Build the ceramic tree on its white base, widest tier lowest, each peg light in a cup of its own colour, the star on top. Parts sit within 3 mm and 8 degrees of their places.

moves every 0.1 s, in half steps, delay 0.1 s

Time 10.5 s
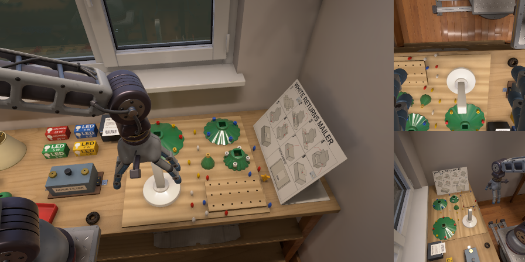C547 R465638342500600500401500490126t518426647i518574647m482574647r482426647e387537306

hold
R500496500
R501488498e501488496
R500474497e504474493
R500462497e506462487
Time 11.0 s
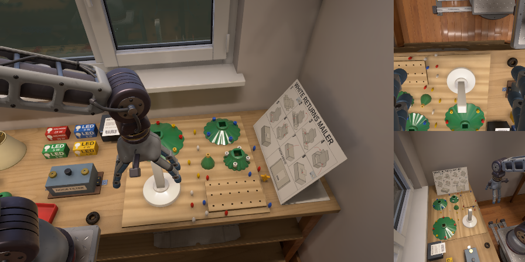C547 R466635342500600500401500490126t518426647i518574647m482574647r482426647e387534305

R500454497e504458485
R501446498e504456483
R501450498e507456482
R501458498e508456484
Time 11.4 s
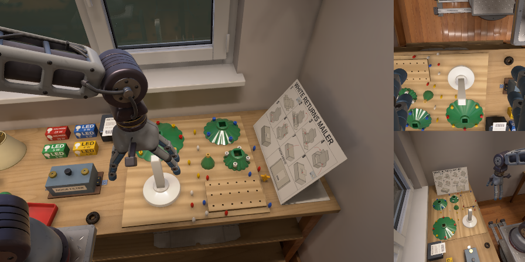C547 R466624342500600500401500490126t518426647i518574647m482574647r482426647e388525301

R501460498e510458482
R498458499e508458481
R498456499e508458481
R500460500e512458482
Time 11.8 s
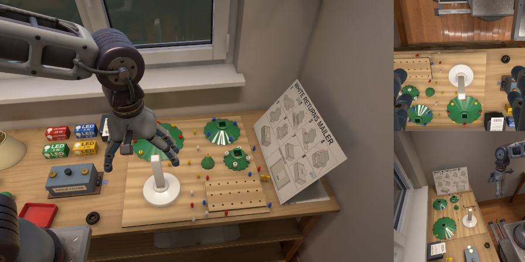C547 R465616341500600500401500490126t518426647i518574647m482574647r482426647e390517298

R501460498e512458482
R500460500e514458480
R500460500e514458480
R502460501e515458479
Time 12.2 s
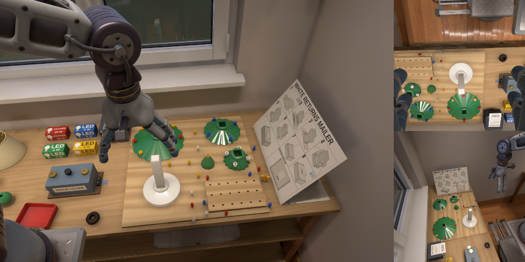C547 R466608341500600500401500490126t518426647i518574647m482574647r482426647e393508294

R500458500e515458479
R499456502e515458479
R500460503e519458480
R501470506e522458482
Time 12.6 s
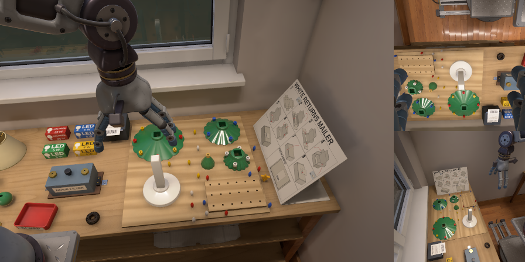C547 R465599342500600500401500490126t518426647i518574647m482574647r482426647e396499289

R501482506e520468488
R499494507
hold
hold
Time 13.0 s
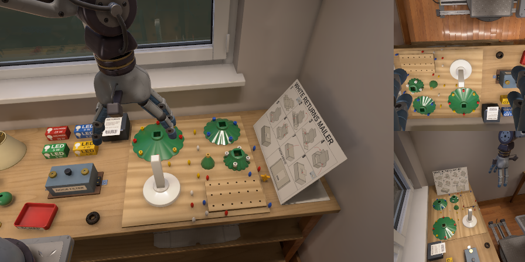C547 R465597343500600500401500490126t518426647i518574647m482574647r482426647e399495288

hold
hold
B500498499
B500489493
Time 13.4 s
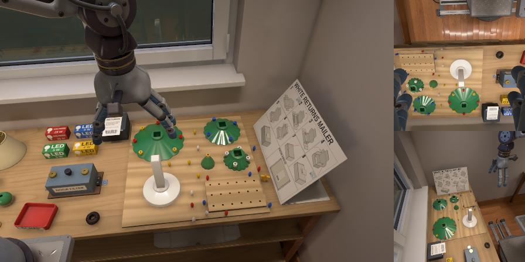C547 R466597343500600500401500490126t518426647i518574647m482574647r482426647e399495288

B500475485
B501460476
B501449469
B502442464
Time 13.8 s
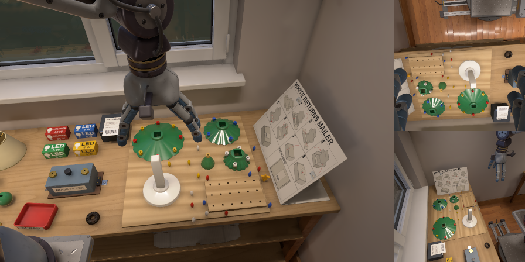C547 R487597340500600500400500496126t518426647i518574647m482574647r482426647e417495289

B505438461
B506439462
B507443465
B507453470
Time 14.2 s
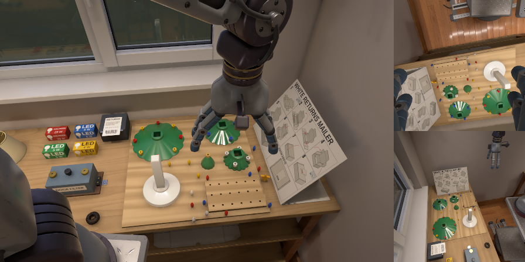C547 R523596333500600500400500507126t518426647i518574647m482574647r482426647e448495291

R499500502 B506464477
B504479486
hold
hold
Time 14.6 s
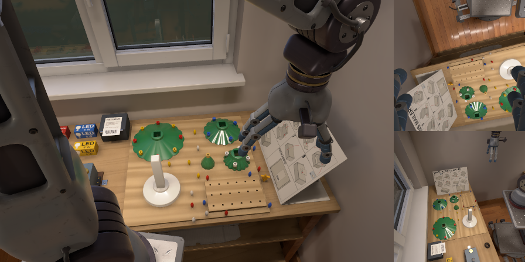C547 R538597330500600500401500512126t518426647i518574647m482574647r482426647e461495291

hold
hold
hold
hold
R490520506500504500500t500502500i500498500m500498500r500502500
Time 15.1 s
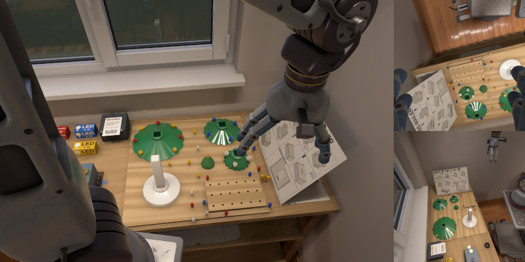C547 R537596330500600500401500511126t518426647i518574647m482574647r482426647e460495291

R479540514500508500500t500506500i500494500m500494500r500506500
R472556519500512500500t500509500i500491500m500491500r500509500
R472560519500512500500t500510500i500490500m500490500r500510500
R472562519500512500500t500509500i500490500m500490500r500510500
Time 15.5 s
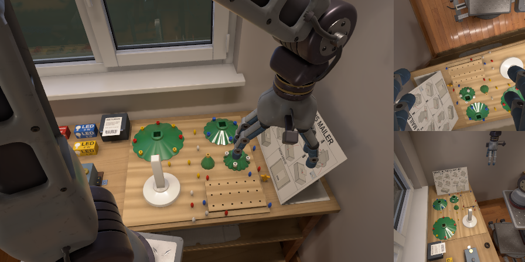C547 R532607334500600500402500519113t518436647i518564647m482564647r482436647e462495293

R471560517500514500500t500507500i500490500m500490500r500510500
R471560517500514500500t500506500i500489500m500489500r500511500
R473562518502514501500t500505500i500489500m500489500r500511500
R472562519502514501500t500506500i500489500m500489500r500511500
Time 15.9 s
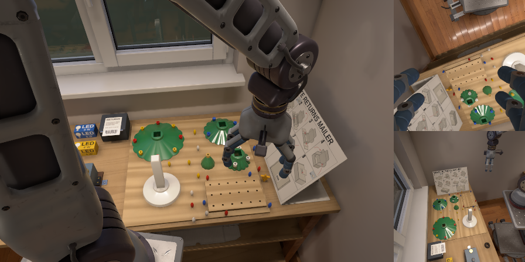C547 R527618337500600499404500527093t518444647i518553647m482553647r482447647e467496297

R472562519500514500500t500507500i500489500m500489500r500511500
R472560519500512500500t500508500i500489500m500489500r500511500
R473560518500512500500t500508500i500489500m500489500r500511500
R473560518500514500500t500509500i500489500m500489500r500511500
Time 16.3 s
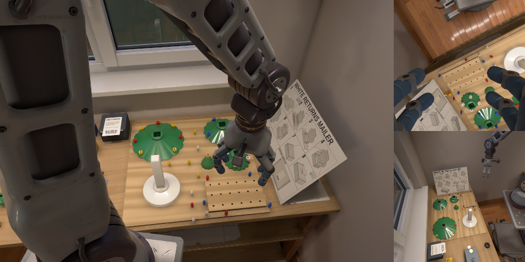C547 R521631341500600500407500536072t518452647i518540647m482540647r482460647e473497303

R472562519500514500500t500509500i500488500m500488500r500512500
R473562518503514499500t500509500i500488500m500488500r500512500
R471562517503514499500t500509500i500488500m500488500r500512500
R473562518500514500500t500510500i500494500m500494500r500506500
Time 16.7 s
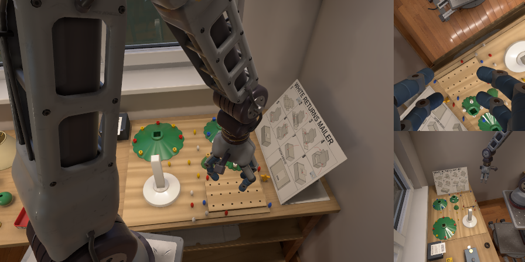C547 R515644345500600500411500546047t518464647i518526647m482526647r482474647e480501312

R472562519500512500500t500511500i500495500m500495500r500505500
R472562519500512500500t500511499
R471560517500514500500t500504499i500494498m500494498r500506498
R473562518500514500500t500512496i500480493m500480493r500520493
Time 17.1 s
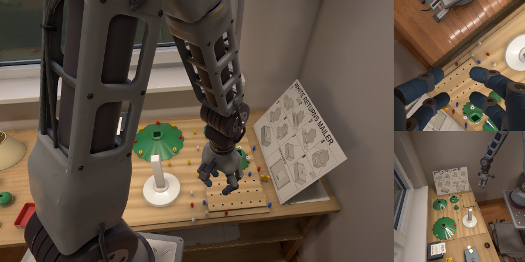C547 R509657348500600499416500554027t518477647i518520647m482520647r482480647e487507325

R473560518502514501500t500502500i500500499m500500499r500501500
R472562519502514501500t500502500i500499500m500499500r500501500
R473562518500514500500t500498502i500510503m500510503r500490503
R473562518500512500500
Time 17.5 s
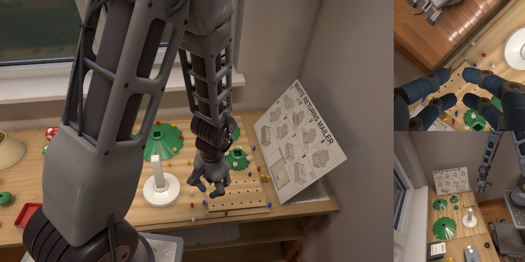C547 R504670352500600500422500562017t518481646i518514645m482514645r482487645e493516338

R473560518500512500500
R473562518500512500500
R474562520501514498500
R473562518501514498500
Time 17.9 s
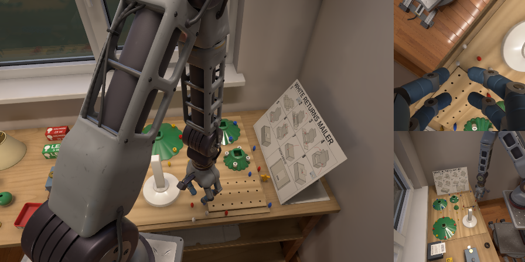C547 R497684356500600500429500570022t518481647i518519646m482519646r482481646e495527353

R473562518500512500500
R473562518502512501500
R472560519502514501500
R473560518500514500500
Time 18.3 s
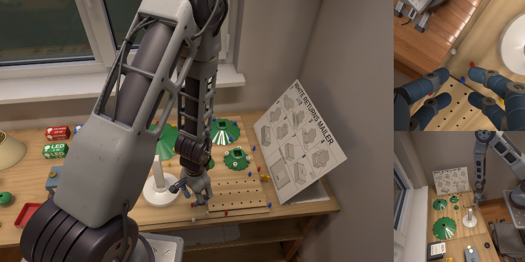C547 R492696360500600500435500576022t518481647i518519646m482519646r482481646e495540365

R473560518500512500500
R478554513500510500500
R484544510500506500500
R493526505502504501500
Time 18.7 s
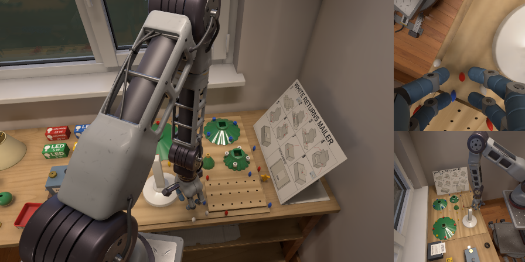C547 R487708363500600499441501581022t518481647i518519646m482519646r482481646e492552374

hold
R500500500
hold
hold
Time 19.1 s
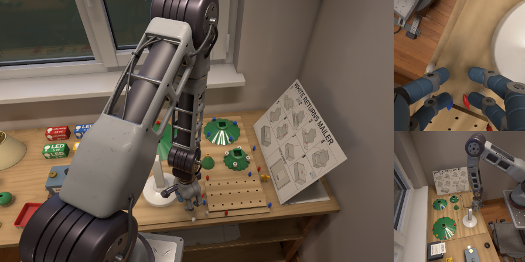C547 R487710363500600500442500582022t518481647i518519646m482519646r482481646e493553375

hold
R500494513498490499500
R500490527498480499500
R499486542500470500500
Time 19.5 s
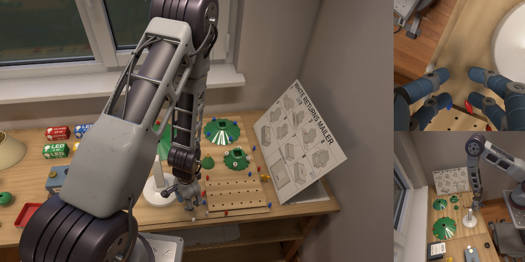C547 R487709365500600500439500579022t518481647i518519646m482519646r482481646e491552375

R500488547500466500500
R501498538500474500500
R501510525500484500500
R500512509
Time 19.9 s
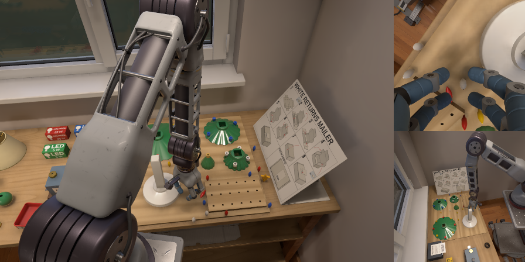C547 R487708374500600500424500565022t518481647i518519646m482519646r482481646e488551376

hold
R500500500500500500500
hold
R500504500
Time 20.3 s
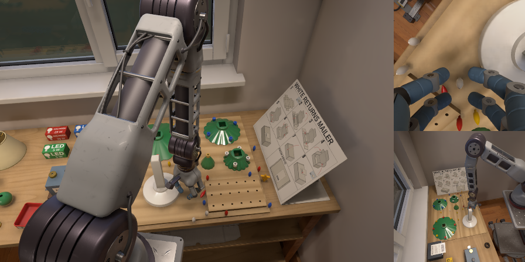C547 R487709374500600500423500564022t518481647i518519646m482519646r482481646e488552376

R501520498
R500538500t500502500i500499500m500499500r500501500
R500548500t500505500i500496500m500496500r500505500
R500544500t500505500
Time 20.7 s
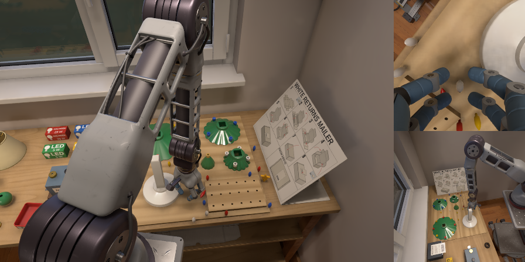C547 R487714374500600499423500564021t518482647i518519646m482519646r482482646e489558379

R500528500t500505500i500496500m500496500r500505500
Rt500505500i500496500m500496500r500505500
Rt500505500i500496500m500496500r500505500
R500496500t500505500i500496500m500496500r500505500
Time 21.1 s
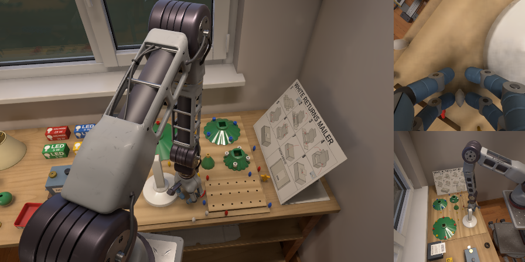C547 R487719374500600499423500564009t518489647i518514646m482514646r482487647e490562381

R502486501500502500500t500505500i500496500m500501500r500500499
R504474505500506500500t500505500i500496500r500500499
R513466518500516500500i500496500m500500499
R524464532500526500500i500495500
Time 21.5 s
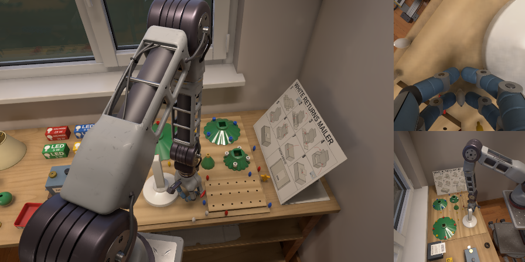C547 R487716375500600500425500566000t518495647i518509647m482515647r482488647e489557378

R531464545500534500500i500495500
R535468550500536500500t500505498i500494497m500494498r500506498
R540470554500536500500t500504498i500496497m500495498r500505498
R545472557500536500500t500505498i500496497m500494499r500505498
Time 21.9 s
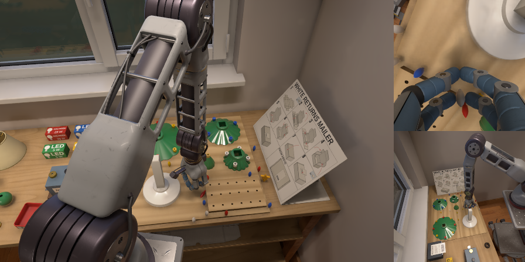C547 R495708386500600500446500584000t518495647i518508647m482513646r482489646e491551374

R544474559500536500500m500495499
R544476559501538498500i500495498
R543480560501538498500
R545484561500538500500
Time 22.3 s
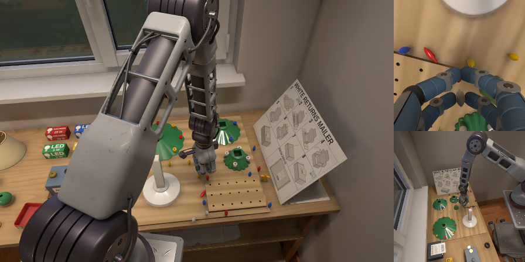C547 R503703396500600500467500594000t518496647i518508646m482513646r482489646e493549373

R545490561500538500500t500503498i500495498
R542494562500538500500
R541502561500538500500
R542508562500538500500
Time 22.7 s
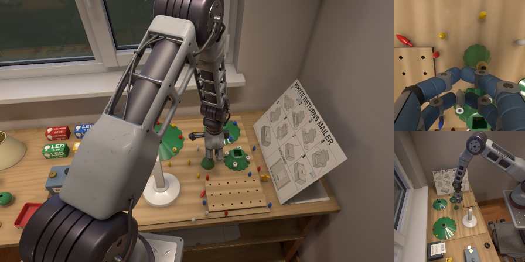C547 R512701409500600499494501600000t518496646i518508646m482513646r482489646e496554374

R539516560501536498500i500496498
R534524556501534498500
R526528542503526499500
R516526526502516501500t500502498
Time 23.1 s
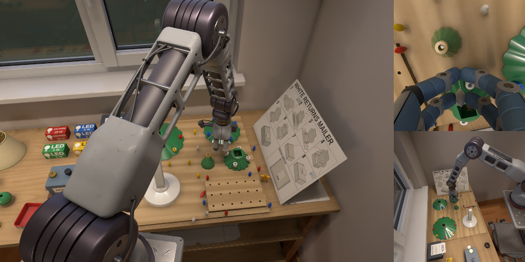C547 R520705422500600499520501598000t518496646i518508646m482513646r482489646e499563377

R505518512500508500500t500502499
hold
hold
hold
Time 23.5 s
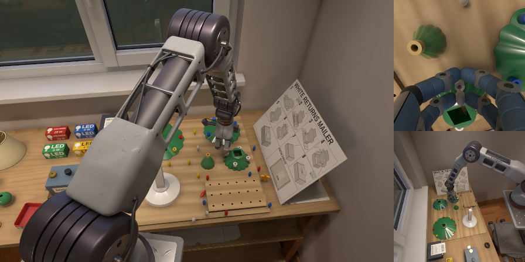C547 R521708424500600499525500597000t518495646i518508646m482513646r482489646e499566378

hold
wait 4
R500504500
R500510500
R500516500
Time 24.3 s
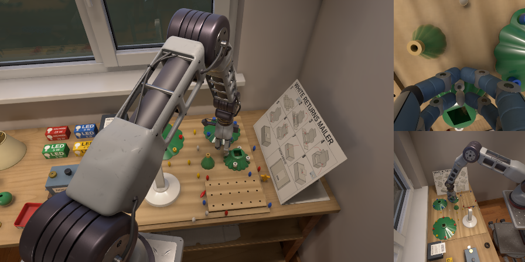C547 R521709424500600500525500597000t518495646i518508646m482513646r482489646e499567378

R500520500
R500520500
R500516500
hold
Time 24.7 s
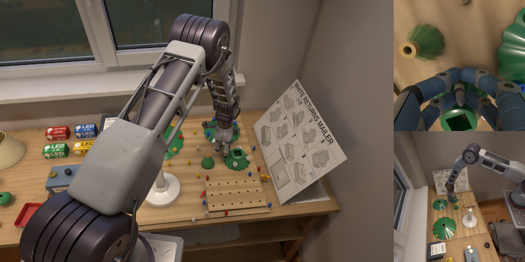C547 R521713424500600500525500597000t518495646i518508646m482513646r482489646e500570379

hold
hold
hold
Rt500499499i500499499m500497499r500503499
Rt500492500i500505500m500500499r500499500
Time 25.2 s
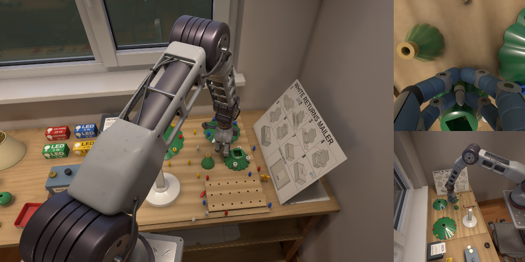C547 R521713424500600500525500597000t518495646i518508646m482513646r482489646e500570379

Rt500489500i500508501m500502500r500496500
Rt500490501i500508501m500502500
Rt500495501
R500498500t500498500i500503500m500502500r500498500
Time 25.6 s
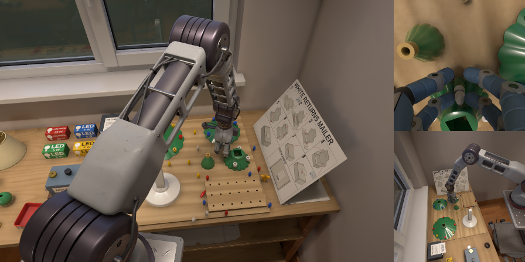C547 R521713424500600500525500597015t518484646i518515647m482515646r482485646e500570379

R500488500502504501500t500497500i500504500m500504500r500496500
R499476497503508499500i500503500
R499472497504516497500
R496474498506524496500
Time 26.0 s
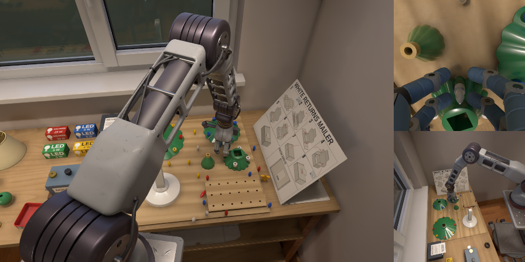C547 R521710424501600501529499596022t518481647i518519647m482518646r482482646e499566378

R491478495508530497500
R489478495510534498500
R485480490510536498500
R483482489510536498500
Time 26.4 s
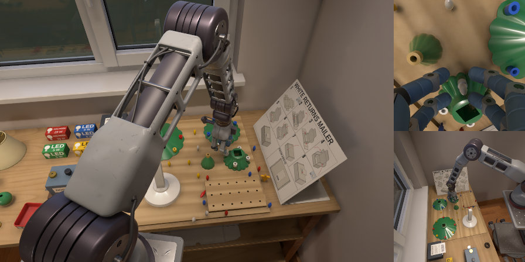C547 R519705422504600507552492585023t518481647i518519647m482519646r482481646e497559376

R478484486511536501500
R476488485511538501500
R475490483511538501500
R473492482513536502500
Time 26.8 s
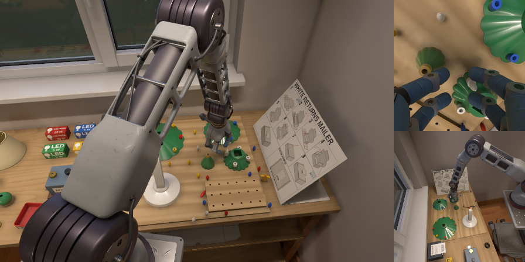C547 R515702420506599513571487569023t518481647i518519647m482519646r482481646e494554375

R473494477513536502500
R472498476513536502500
R471500474514536503500
R473502470513538505500
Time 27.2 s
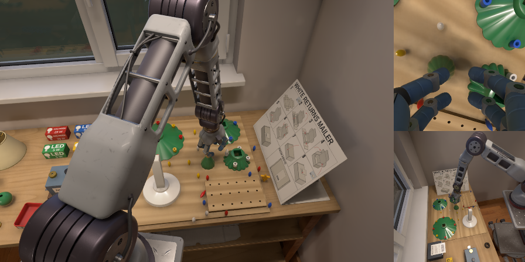C547 R509701416509598520586482547023t518481647i518519647m482519646r482481646e491550374

R473502470515536506500
R473504470515536506500
R473506466517534506500
R474508462517534506500
